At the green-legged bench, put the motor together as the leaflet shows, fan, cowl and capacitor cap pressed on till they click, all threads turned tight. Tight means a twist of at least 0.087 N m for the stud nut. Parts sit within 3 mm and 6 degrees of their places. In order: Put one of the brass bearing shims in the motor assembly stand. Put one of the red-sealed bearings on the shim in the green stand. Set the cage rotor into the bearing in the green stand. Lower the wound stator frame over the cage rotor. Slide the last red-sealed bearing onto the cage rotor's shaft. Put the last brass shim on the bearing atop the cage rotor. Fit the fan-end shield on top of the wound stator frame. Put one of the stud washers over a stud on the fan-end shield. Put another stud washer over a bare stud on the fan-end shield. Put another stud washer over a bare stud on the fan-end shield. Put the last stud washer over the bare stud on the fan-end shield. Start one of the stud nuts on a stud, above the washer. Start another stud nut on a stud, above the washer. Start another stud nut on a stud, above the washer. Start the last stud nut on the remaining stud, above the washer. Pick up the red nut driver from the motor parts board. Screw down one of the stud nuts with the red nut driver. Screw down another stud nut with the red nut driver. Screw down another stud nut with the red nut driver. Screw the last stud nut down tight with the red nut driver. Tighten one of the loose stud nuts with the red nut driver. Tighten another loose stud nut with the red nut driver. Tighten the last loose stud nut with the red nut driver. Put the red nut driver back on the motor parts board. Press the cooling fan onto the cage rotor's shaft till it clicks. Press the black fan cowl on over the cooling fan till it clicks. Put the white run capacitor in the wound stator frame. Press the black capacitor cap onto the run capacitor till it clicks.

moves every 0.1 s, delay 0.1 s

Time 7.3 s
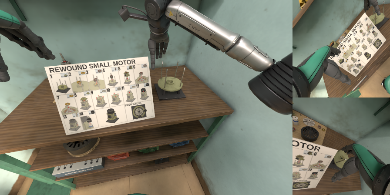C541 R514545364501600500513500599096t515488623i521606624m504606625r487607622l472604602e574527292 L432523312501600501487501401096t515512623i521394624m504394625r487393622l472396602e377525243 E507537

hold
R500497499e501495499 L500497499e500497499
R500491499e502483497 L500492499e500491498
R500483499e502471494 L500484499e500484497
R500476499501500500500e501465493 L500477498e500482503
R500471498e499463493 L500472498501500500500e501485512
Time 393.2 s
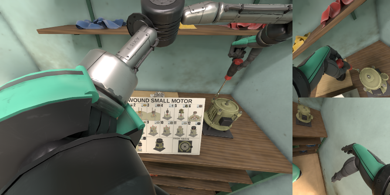C539 R609524184500600500576500565096t515488623i521606624m504606625r487607622l472604602e565535116 L603542361506598518499518402014t515474624i516434625m507455563r490457556l478458551e514501330 E557539

L503499498500485500500
L502500498501485499500
L500501499501485498500
L499501500500485497500t506463484
L499501501500486497500
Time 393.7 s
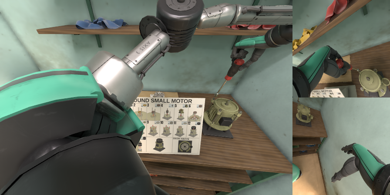C539 R609524184500600500576500565096t515488623i521606624m504606625r487607622l472604602e564535116 L603542361502598518521518404014t515474624i516434625m507455563r490457556l478458551e522504324 E557539

L500502500500486498500e515504486
L500501500500486498500
L500500499500486498500
L500500499500491498500
hold
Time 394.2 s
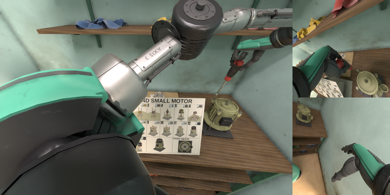C539 R609524184500600500576500565096t515488623i521606624m504606625r487607622l472604602e564535115 L603543361502598518547515413014t516474624i516434625m507455563r490457556l478458551e530507318 E557539

hold
hold
hold
L500502500500500501500
L500503499
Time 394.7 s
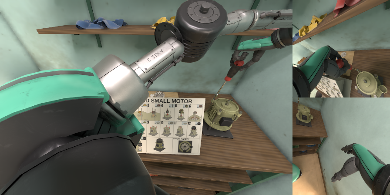C539 R609524184500600500576500565096t515488623i521606624m504606625r487607622l472604602e565535115 L603543361502598518550515415014t516474624i516434625m507455563r490457556l478458551e531507317 E557539

L500504499
hold
L499501500
hold
hold
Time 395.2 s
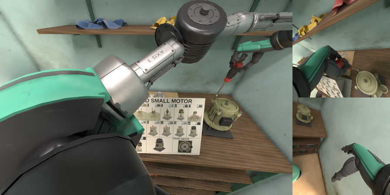C539 R609524184500600500576500565096t515488623i521606624m504606625r487607622l472604602e564535116 L603544360501598518550515415014t516474624i516434625m507455563r490457556l478458551e531508317 E557539

hold
L500501499500502500500
L500503499500507501500
L500504499500512502500
L499503500500517503500
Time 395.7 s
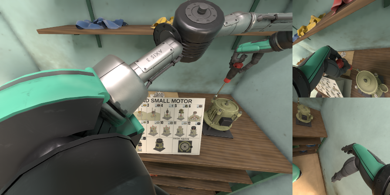C539 R609524184500600500576500565096t515488623i521606624m504606625r487607622l472604602e564535116 L603545360502598518546516413014t516474624i516434625m507455563r490457556l478458551e529507319 E557539

L499503500500519503500
L499503501500520503500
L500502501500520504500
L500502501500521504500
L500503501500521504500
